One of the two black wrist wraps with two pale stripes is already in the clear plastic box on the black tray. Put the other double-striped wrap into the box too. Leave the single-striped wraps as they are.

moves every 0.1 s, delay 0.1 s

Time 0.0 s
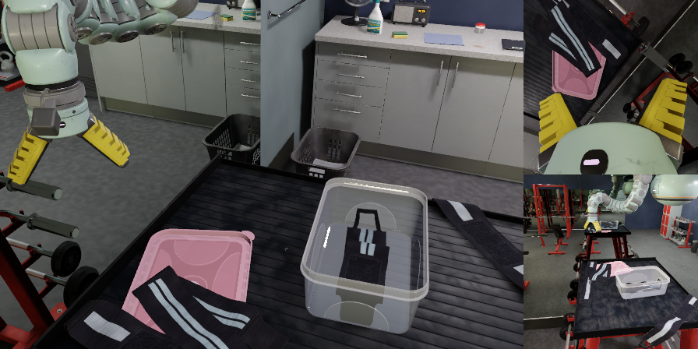C531 R439586390503600494408501461087e431543433

hold
R500501500499500500500
R500503500498501500497
R500509501496502500500
R501516502492504499494
R502526502489506498500
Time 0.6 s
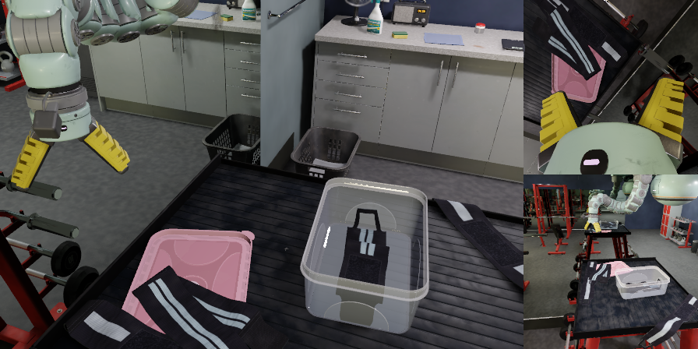C531 R439589391503599489407499463083e431544434

R502535503487508497491e507531531
R504541502485510497500e513538533
R505545502485512496489e520542533
R507547502486514496500e527544529
R508548503488515497489e534544525
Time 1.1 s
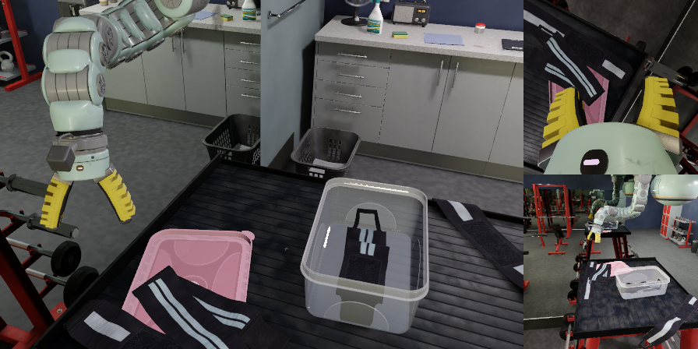C531 R440606391505595468403497477069e436559449

R510546505489516498500e539540522
R512542507490517499494e543534521
R515535510491518500500e546528520
R516530513491518501500e550523520
R515523516491517502500e554516520
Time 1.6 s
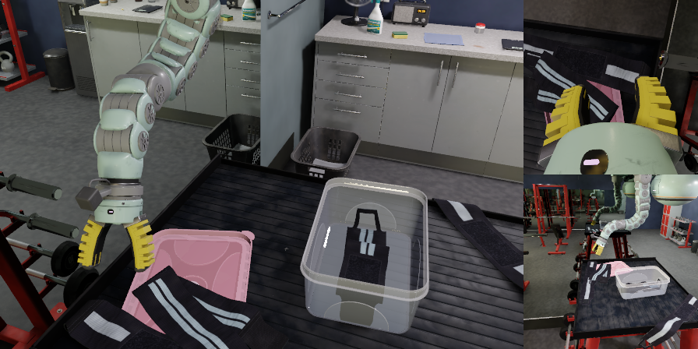C531 R447630394494586450400499509057e456578460

R515518519491517503500e557509519
R515513518490516503500e555503516
R516511520489515503500e552499514
R514507518490514503500
R513506517492512503500
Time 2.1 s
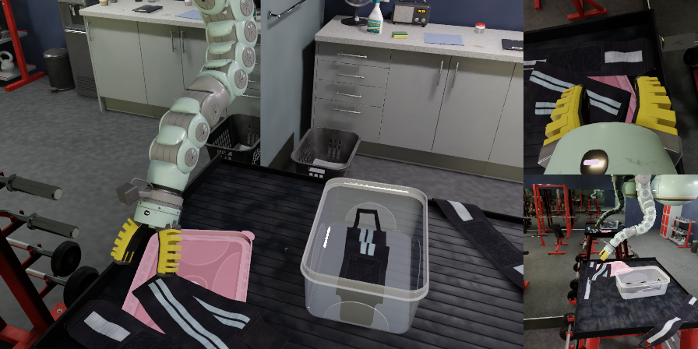C531 R455637404475576440407499538057e483582469

R508503511494508502500
R505502507496505501500
R502501503
hold
hold
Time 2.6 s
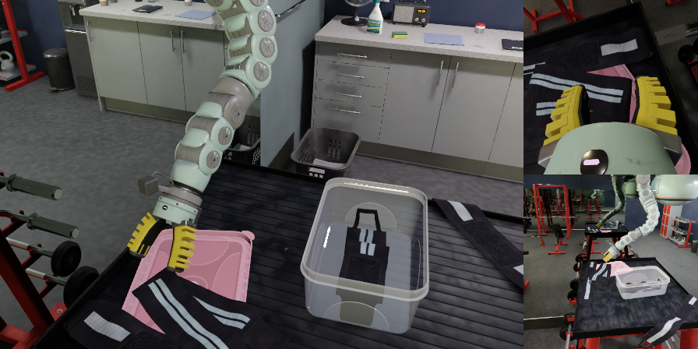C531 R458639408466570437412500548057e494581471

R500501500
R500505499e502500496
R500510499499500501500
R501520498
R501527499499500501500
R501527500499500500500
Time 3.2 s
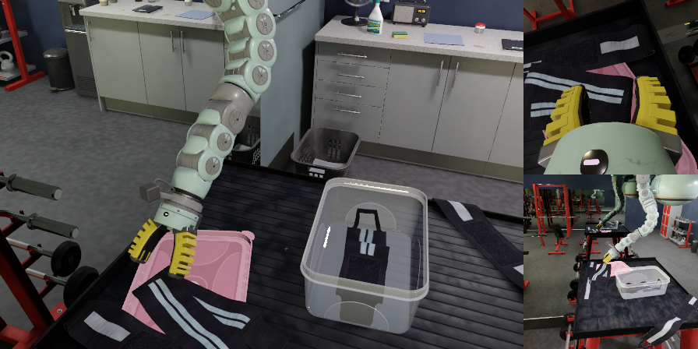C531 R458643408466569437412500547057e493582469

R500522500499500500460
R500515500500500500460
R501508500500500500460
R500502500
R500501500500500500460
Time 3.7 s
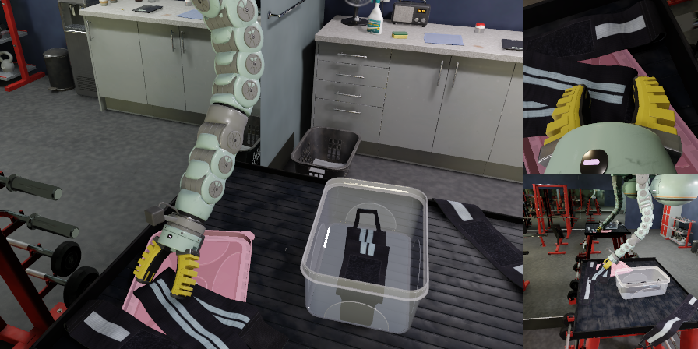C531 R458653408465568436412500548051e489587466

R500500500500500500460
R500500500500500500490
R500500500500500500490
R500500500500500499491
hold
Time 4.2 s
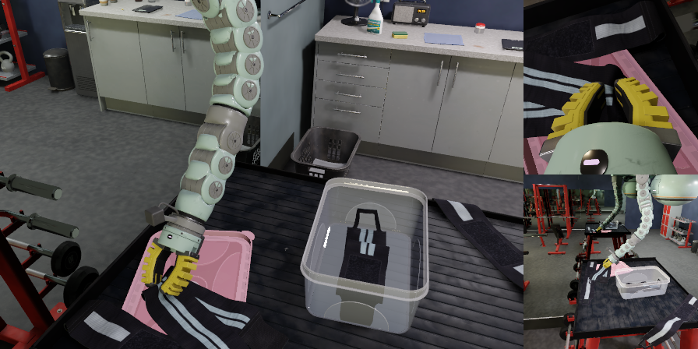C531 R458653408465568436412500548009e489587466

R500500500500500500495
hold
hold
hold
R500498499500498500500
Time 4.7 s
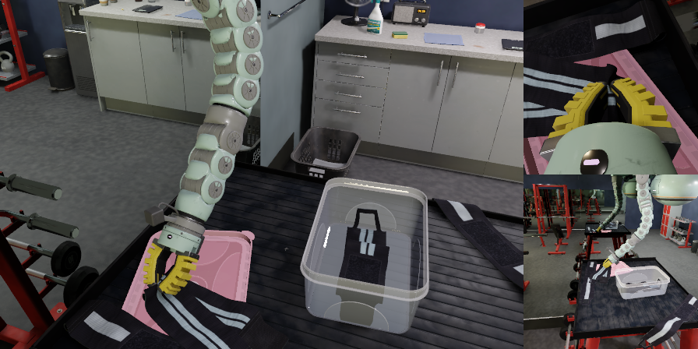C531 R458653408465568436412500548003e489587466

R500494498501497500500
R501486494501494500500
R502479491501490499500
R503471488502486499500e490493511
R504465485503483499500e491491507
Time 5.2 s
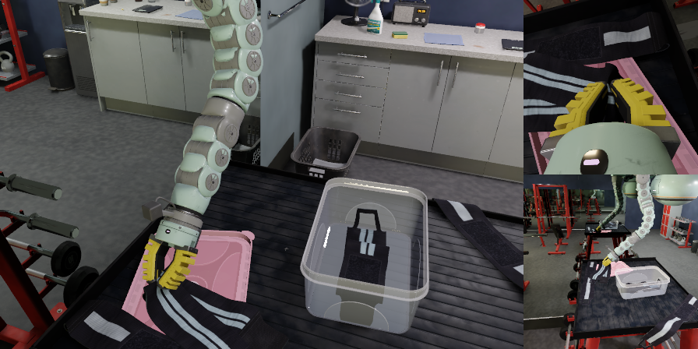C531 R458648406471569434408500540002e487586469

R506461484502481499500e492490502
R507460484502480499500
R507459484501480500500
R508459484501480500500
R511459485501480500500
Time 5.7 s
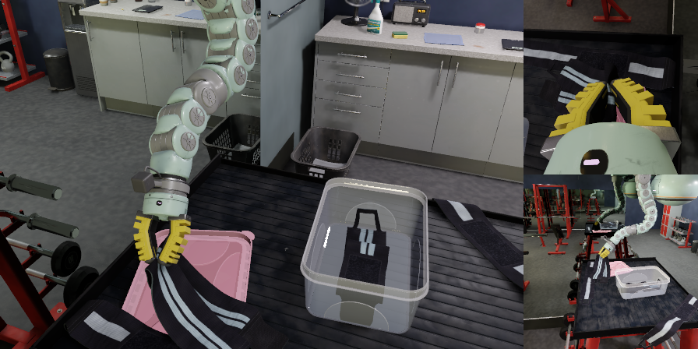C531 R461628398494572431400500508001e482581470

R512458485501481499500
R513458486501481499500
R513457486500481499500e481490478
R515457486500480499500e480489475
R516456487500480499500e481488471
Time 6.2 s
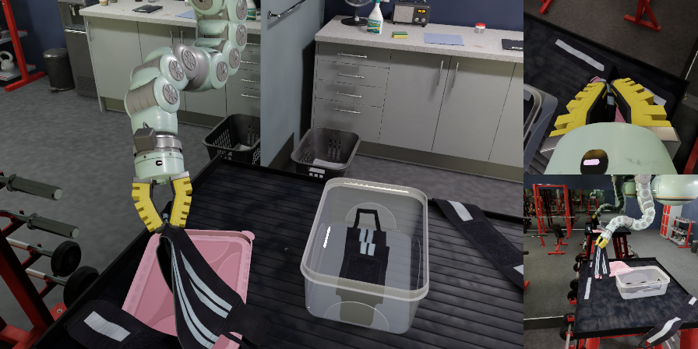C531 R468606391519573434404501473001e473576463

R518456487500481499500e484486467
R520455488499481498500e480485466
R523454488499481498500e475483465
R524454489499481498500e473480463
R525454490499481497500e476477461
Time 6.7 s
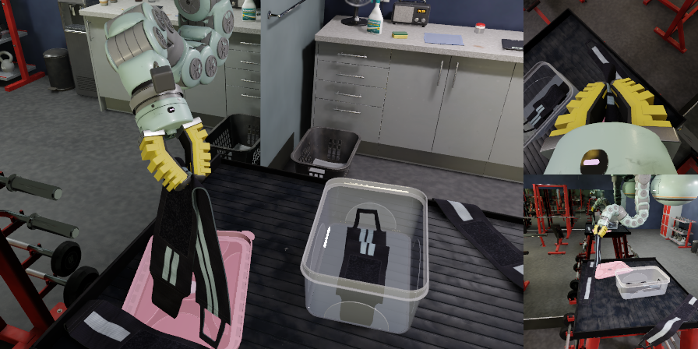C531 R479583385541572444419501442001e463568447

R525456491499482496500e478475462
R524461493499485496500e481476466
R520468494499488497500e485479472
R513480496499491498500e490485482
R508488498500495498500e494491490
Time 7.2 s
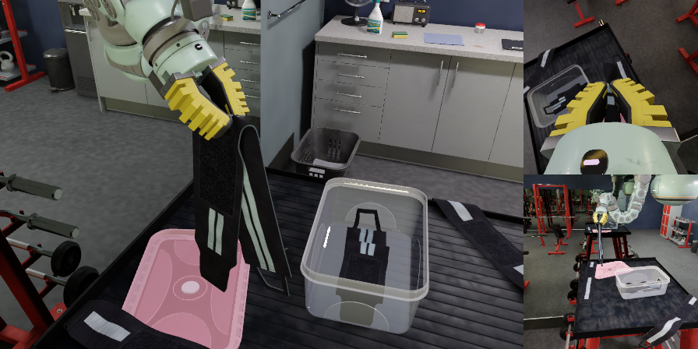C531 R490563382558569456437503422001e453557429

R503495499500498499500
hold
R500500500
hold
hold
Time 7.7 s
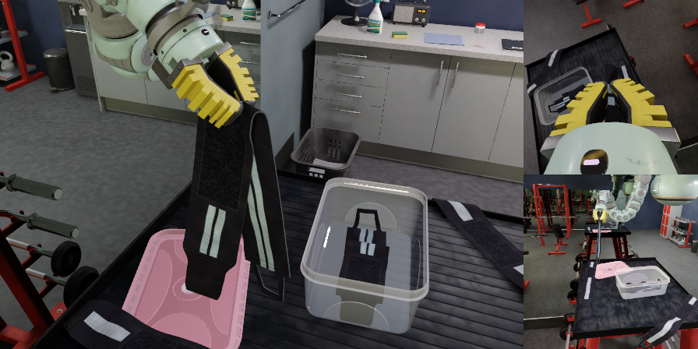C531 R493559381562567460443503418001e452554426

hold
hold
hold
hold
hold
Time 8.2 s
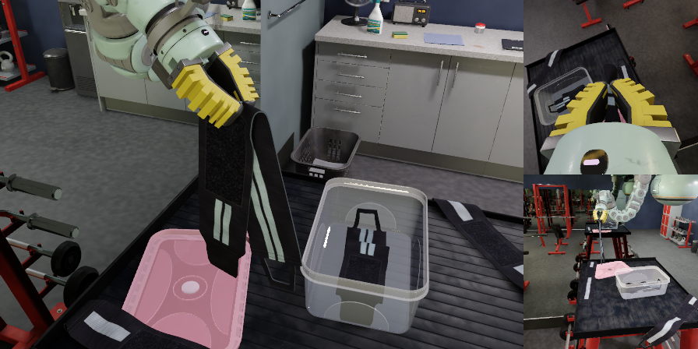C531 R493559381562567459443503418001e452554426

hold
hold
hold
hold
hold
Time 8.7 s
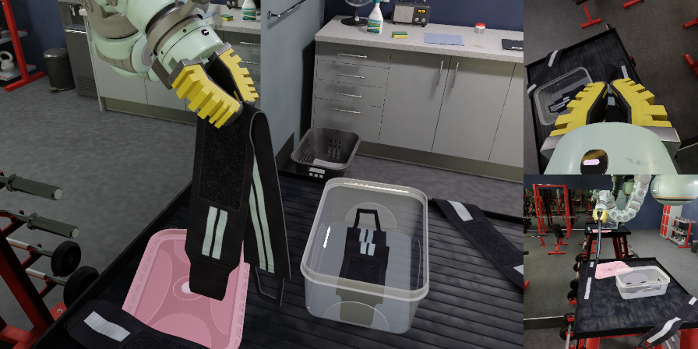C531 R493559381562567459443503418001e452554426

hold
hold
hold
hold
hold
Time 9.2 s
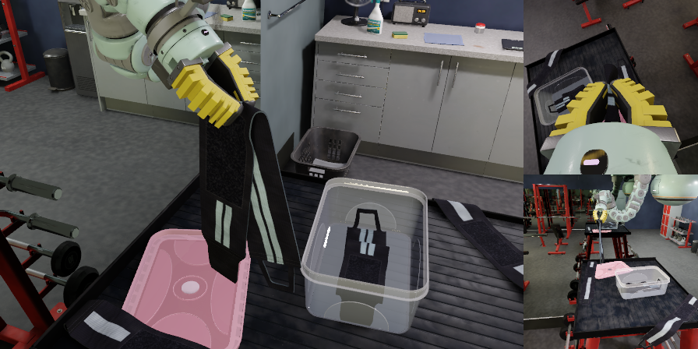C531 R493559381562567459443503418001e452554426

hold
hold
hold
hold
hold
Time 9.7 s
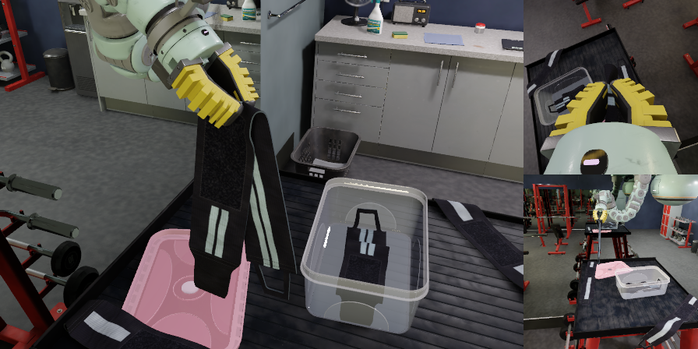C531 R493559381562567459443503418001e452554426

hold
hold
hold
hold
hold
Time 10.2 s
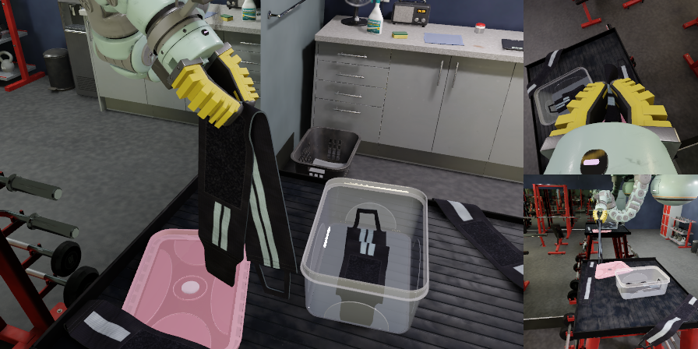C531 R493559381562567459443503418001e452554426

hold
hold
hold
hold
hold
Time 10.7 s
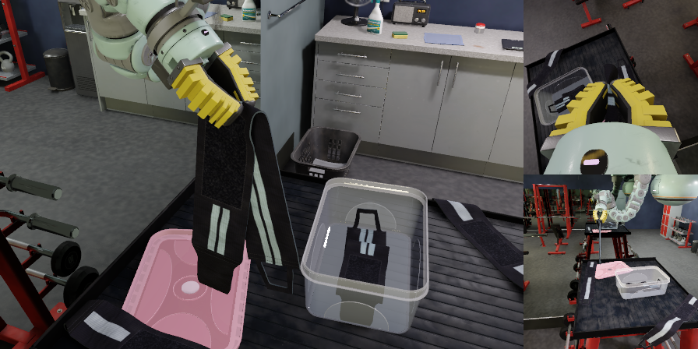C531 R493559381562567459443503418001e452554426

hold
hold
hold
hold
hold
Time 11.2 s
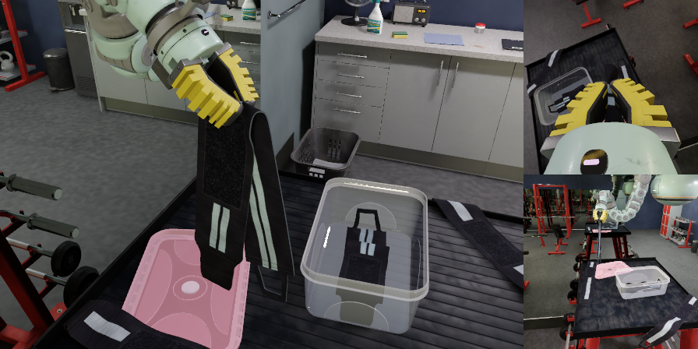C531 R493559381562567459443503418001e452554426

hold
hold
hold
hold
hold
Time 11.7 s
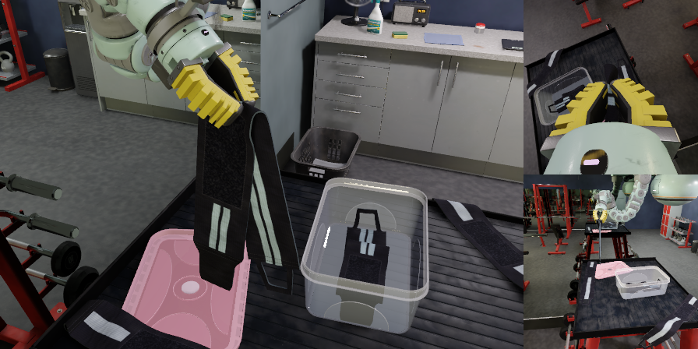C531 R493559381562567459443503418001e452554426

hold
hold
hold
hold
hold
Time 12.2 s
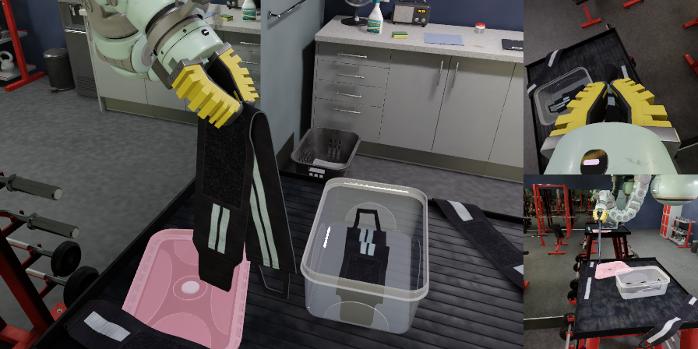C531 R493559381562567459443503418001e452554426

hold
hold
hold
hold
hold
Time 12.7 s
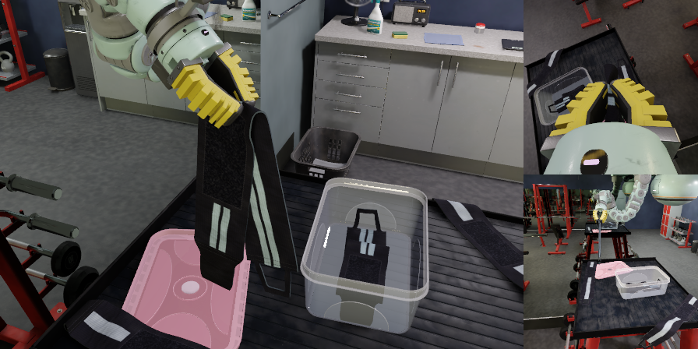C531 R493559381562567459443503418001e452554426

hold
hold
hold
hold
hold
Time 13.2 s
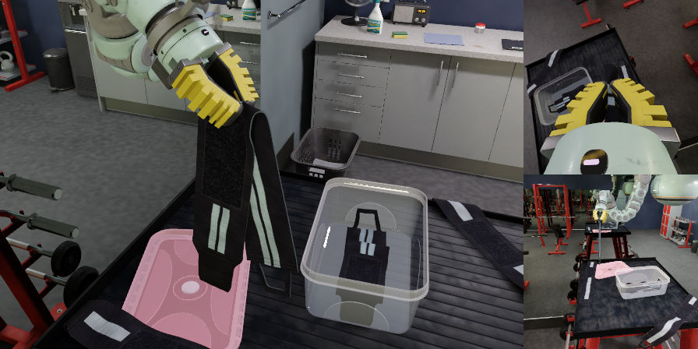C531 R493559381562567459443503418001e452554426

hold
hold
hold
hold
hold
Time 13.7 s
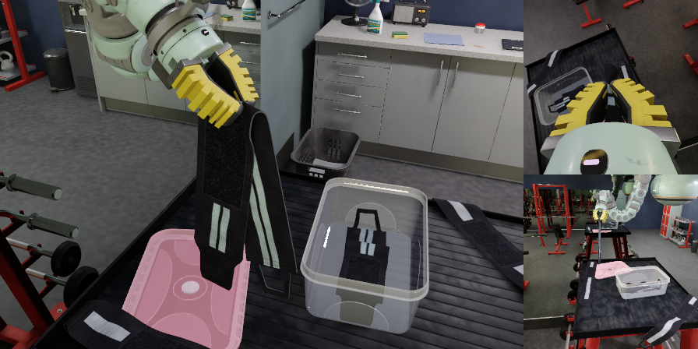C531 R493559381562567459443503418001e452554426

hold
hold
hold
hold
hold
R503500501500499500500
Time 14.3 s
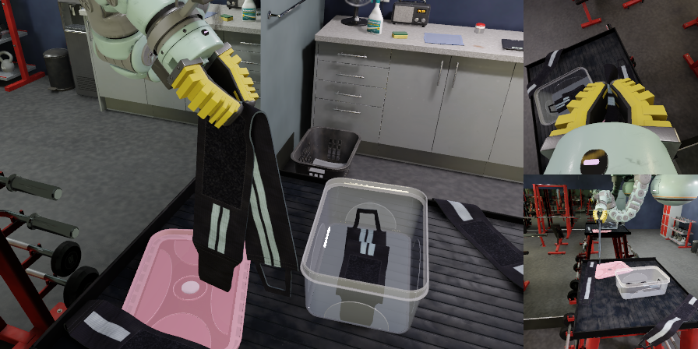C531 R493559381562567459443503418001e452554426

R508500503500497500500e499499500
R519500506499494500500e498497500
R529500509499492500500e499494498
R540500515499489499500e502492496
R546500519499486499500e506489494
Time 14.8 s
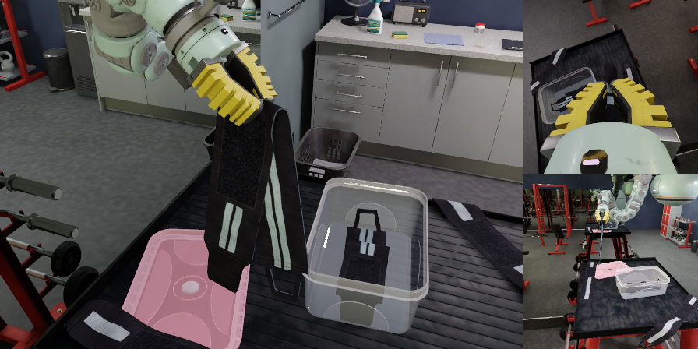C531 R501559383565567464449503414001e452553426

R549500523499484500500e515493492
R549499525499484500500e525498491
R548500528500484499500e530502492
R546501528500485499500e530502494
R541507527499487500500
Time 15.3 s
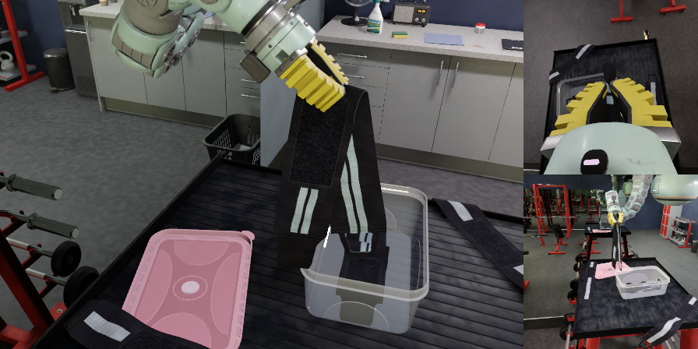C531 R523559393572567479471502404001e461550422

R535514524499489501500
R527525518499493502500
R520536511500497502500
R513546508500501503500
R510552506500503504500
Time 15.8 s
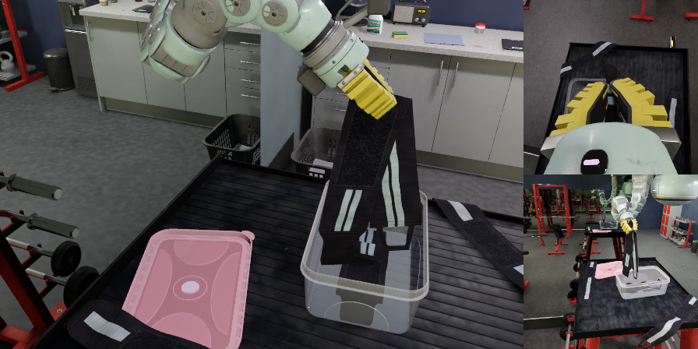C531 R542569406573568493490501401001e472555424

R509553507500504504500
R509553510500504504500
R509553512500503505500e513527525
R510551515500503504500e519531531
R510552517500503504500e521530535
